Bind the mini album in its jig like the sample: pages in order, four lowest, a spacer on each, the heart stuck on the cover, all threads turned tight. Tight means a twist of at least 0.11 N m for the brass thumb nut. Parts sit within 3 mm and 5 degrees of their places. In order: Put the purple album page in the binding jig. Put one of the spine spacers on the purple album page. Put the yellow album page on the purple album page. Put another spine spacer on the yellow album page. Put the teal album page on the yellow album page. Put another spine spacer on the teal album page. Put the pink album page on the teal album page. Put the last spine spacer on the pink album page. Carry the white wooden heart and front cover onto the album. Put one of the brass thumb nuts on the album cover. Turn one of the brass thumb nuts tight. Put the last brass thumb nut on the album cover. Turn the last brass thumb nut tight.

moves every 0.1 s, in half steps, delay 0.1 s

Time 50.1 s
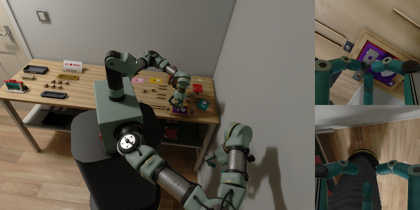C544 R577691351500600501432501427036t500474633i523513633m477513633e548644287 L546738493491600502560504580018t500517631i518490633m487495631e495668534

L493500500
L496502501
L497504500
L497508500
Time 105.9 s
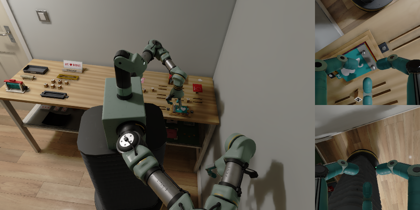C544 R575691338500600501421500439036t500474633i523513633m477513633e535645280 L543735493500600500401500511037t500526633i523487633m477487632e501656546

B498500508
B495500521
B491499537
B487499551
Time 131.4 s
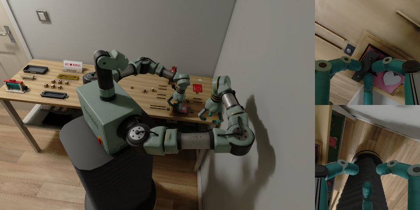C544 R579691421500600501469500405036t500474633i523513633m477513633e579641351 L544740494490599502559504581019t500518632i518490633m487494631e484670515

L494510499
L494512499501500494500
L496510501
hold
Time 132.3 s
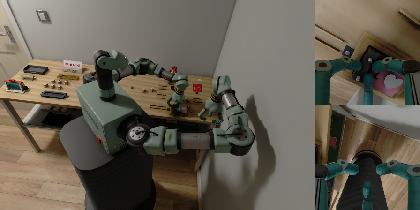C544 R579691421500600501469500405036t500474633i523513633m477513633e579641351 L544743494492600502559503581019t500518632i518490633m487494631e483672515

Lt500503501i500500499m496495501
Lt500504501i501499499m495495501
Li501499500m495496501
Lm497498501
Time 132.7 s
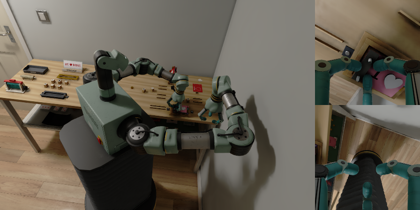C544 R579691421500600500469500405036t500474633i523513633m477513633e579641351 L544743494492600503559503581025t500521632i518489632m483490632e483672515

L497492500t500505500i504498500m495497500
L497484500m496498500
L497472500499500498500
L497462500498500494500t500501500
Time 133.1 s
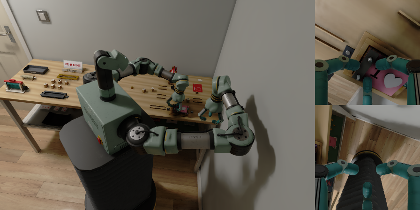C544 R579691421500600500469500405036t500474633i523513633m477513633e579641351 L544742494492600503559503581034t500526632i521488632m478487632e483672515

L495460504497500490500
L490464510495500486500
L488472514496500488500
hold
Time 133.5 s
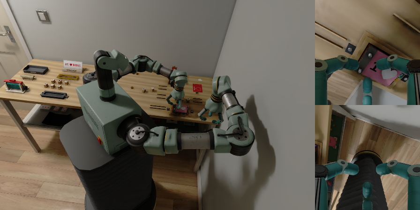C544 R579691421500600501469500405036t500474633i523513633m477513633e579641351 L543735495499600500559501581036t500526632i522487632m477487632e478669519

hold
hold
hold
hold
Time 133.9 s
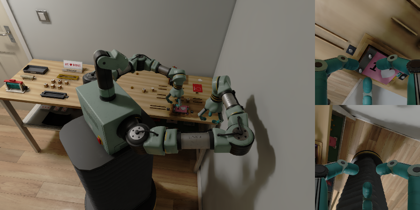C544 R579691421500600500469500405036t500474633i523513633m477513633e579641351 L543735496500600500559500581036t500526632i522487632m477487632e477669520

L473484510500502500500
L447468522500506500500
L411446538
L388434547500506500500
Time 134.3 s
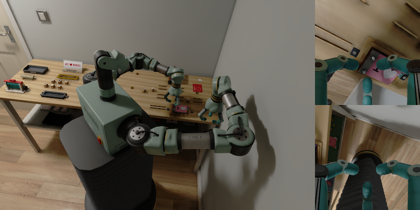C544 R580691421500600501469500405036t500474633i523513633m477513633e579641351 L539732498500600500561500580036t500526632i522487632m477487632e474668522

L373428551
L369428554
L366432554498498501500
L364438555498494501500
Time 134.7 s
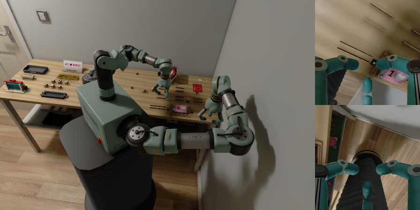C544 R579691421500600501469500405036t500474633i523513633m477513633e579641351 L519721506500600500562499578036t500526632i522487632m477487632e456660532

L361446557498490501500
L361452557500486500500
L358458557500480500500
L363464556500476500500
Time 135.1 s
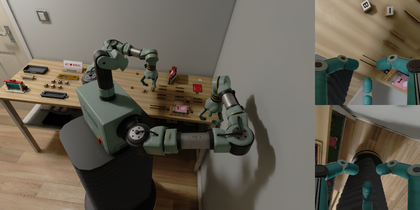C544 R579691421500600500469500405036t500474633i523513633m477513633e579641351 L496712516501600500557500582036t500526632i522487632m477487632e432655538

L381472547500478503500
L409480535500482503500
L447488519500488503500
hold
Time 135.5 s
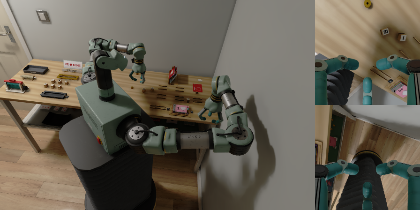C544 R579691421500600500469500405036t500474633i523513633m477513633e579641351 L476708524500600500546500589036t500526632i522487632m477487632e407654537

hold
L499498498
hold
hold
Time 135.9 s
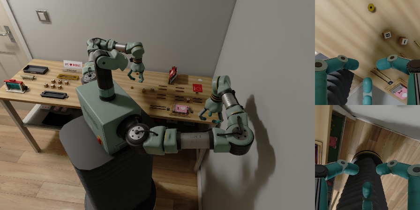C544 R579691421500600500469500405036t500474633i523513633m477513633e579641351 L476708524500600500545500589036t500526632i522487632m477487632e406654537

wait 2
L500496497
R499498498
hold
L500498497
hold
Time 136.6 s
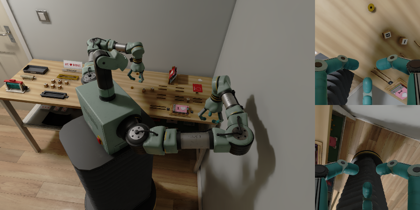C544 R579691421500600500469500405036t500474633i523513633m477513633e579641351 L476707524500600500545500589036t500526632i522487632m477487632e407653537

hold
B500500503
B501499511
B503499523
B504498537
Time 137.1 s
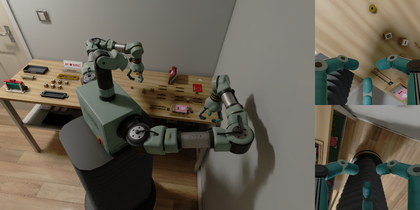C544 R579691423500600500470500404036t500474633i523513633m477513633e580641352 L474707525500600500544500590036t500526632i522487632m477487632e406653536

B505498549
B506498559
B507498568
B508498576
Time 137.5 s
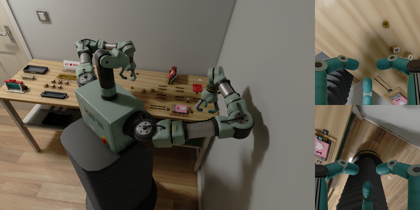C544 R576691445500600500486500401036t500474633i523513633m477513633e589641376 L456708528500600500529500596036t500526632i522487632m477487632e385653528

B508497581
B509497584
B509497585
B509497585
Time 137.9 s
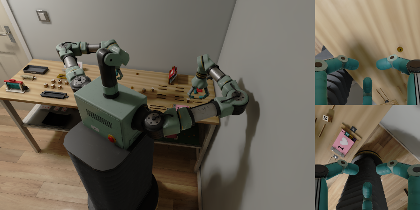C544 R567691471500600500506500400036t500474633i523513633m477513633e593641401 L433708528500600500509500600036t500526632i522487632m477487632e367653516

B508497581
B508497576
B507497569
B506498560
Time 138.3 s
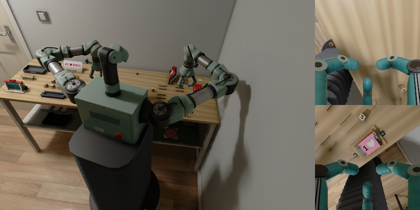C544 R549691498500600500530500405036t500474633i523513633m477513633e591641441 L405708522500600500485500599036t500526632i522487632m477487632e342653491

B505498549
B504499537
B502499525
B501499512
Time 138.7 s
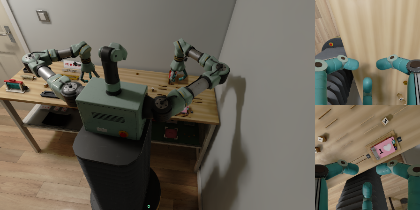C544 R540691509500600500540500408036t500474633i523513633m477513633e587641455 L394708517500600500474500597036t500526632i522487632m477487632e335653481

B500498508
B500494514
B499489528
B499484542
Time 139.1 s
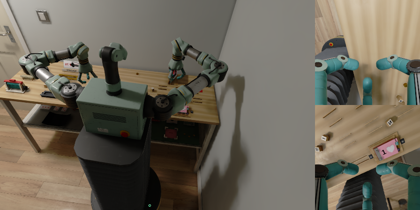C544 R536691512500600500544500410036t500474633i523513633m477513633e586641462 L390708513500600500470501595036t500526632i522487632m477487632e333653474

B498480553
B498476563
B498472571
B498470578
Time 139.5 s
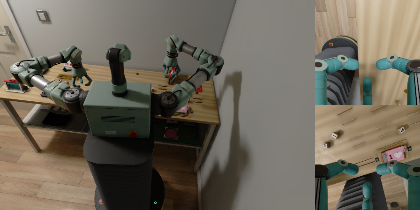C544 R527691522500600500558500419036t500474633i523513633m477513633e584641480 L383708499500600500455500589036t500526632i522487632m477487632e332653450

B498469583
B498468585
B498468585
B498468583
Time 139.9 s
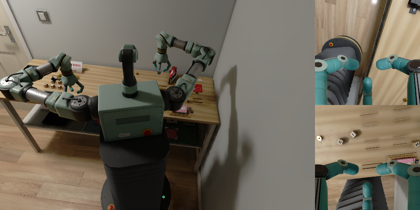C544 R510691532500600500575500434036t500474633i523513633m477513633e576641505 L376708477500600500435500576036t500526632i522487632m477487632e338654418

B499470580
B499472574
B498476565
B498479555
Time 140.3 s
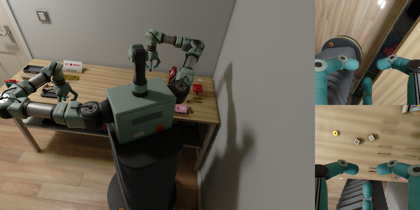C544 R496691538500600500586500450036t500474633i523513633m477513633e566641521 L374707458500600500422500563036t500526632i522487632m477487632e346654396

B498483544
B499488533
B499493519
hold
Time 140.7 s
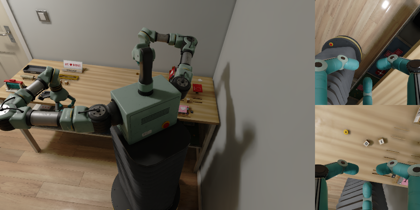C544 R487691539500600500592500460036t500474633i523513633m477513633e557641532 L374707447500600500416500554036t500526632i522487632m477487632e355654380

hold
hold
hold
hold
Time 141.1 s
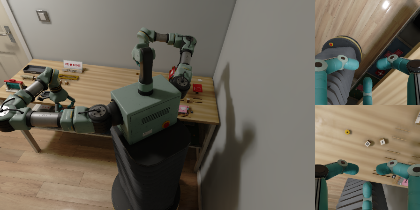C544 R486691539500600500592500460036t500474633i523513633m477513633e556641533 L374708446500600500415500553036t500526632i522487632m477487632e356653378

hold
R533502511500526500500t500506500i496498500m504498500
R567506523500556500500
R611512540500596500500i496498500m504498500
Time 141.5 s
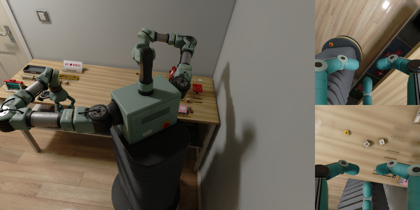C544 R490692541500600500587500450030t500478633i520512633m480512633e560642533 L374708446500600500415500553036t500526632i522487632m477487632e356653378

R639518552500622500500t500502498i497498498m503498498
R654522558500638500500t500506496i491495494m509495494
R658524560500646500500t500500499i497498499m503498499
R656526557500648500500t500504498i493496496m507496496
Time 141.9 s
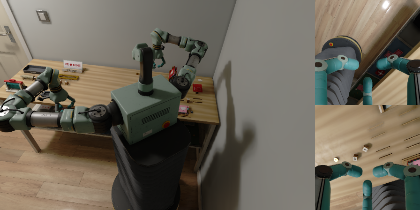C544 R513695550499600500531500405016t500483630i514508629m486508629e579648526 L374707446500600500415500553036t500526632i522487632m477487632e356653378

R653528557499648498500t500497503i504502504m496502504
R649530555499648498500t500498502i504502503m496502503
R647534556499648498500
R646536554500648500500
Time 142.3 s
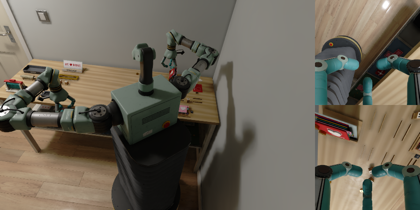C544 R535700558499600500459499409021t500481632i516509632m484509632e591652520 L374707446500600500415500553036t500526632i522487632m477487632e356653378

R645540553502646499500
R649544555502646496500
R653546554504648492500
R657552556507648490500
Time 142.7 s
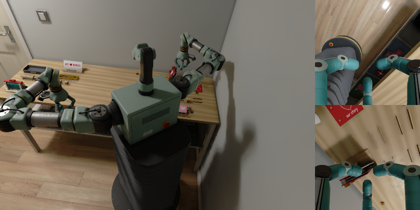C544 R563708569501600500402501480024t500480632i517510632m483510632e602658511 L375707446500600500415500553036t500526632i522487632m477487632e356654378

R655560553509648489500
R647578551512646489500
R640594549513648491500
R633604546516648491500
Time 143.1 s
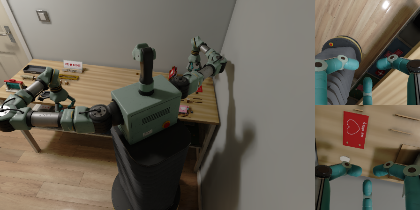C544 R585718577507600501415505552024t500480632i517510632m483510632e604659509 L374707446500600500415500553036t500526632i522487632m477487632e356654378

R626606544519642491500e471526528
R605594535517616490500
R578576525516584488500
R541546512511546492500
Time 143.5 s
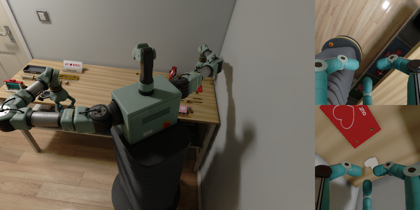C544 R607737585514599502480501598024t500480632i517510632m483510632e599665514 L375707446500600500415500553036t500526632i522487632m477487632e356653378

R518520504
hold
hold
R499496496500500500500
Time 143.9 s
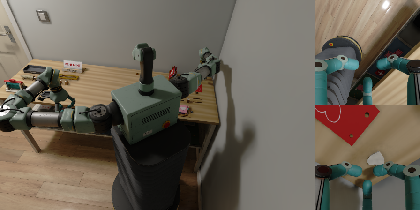C544 R609740585517599504488498599024t500480632i517510632m483510632e598666514 L375707446500600500415500553036t500526632i522487632m477487632e356653378

hold
R498506497
R498520497
R498530497
R499532498
